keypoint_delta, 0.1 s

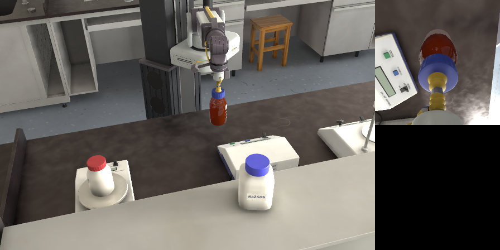R 89 783 1303, 0 100 0, -28 0 96, 0. Camera 1837, -2 59 81, 100 4 0

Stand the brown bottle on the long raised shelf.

R508470482
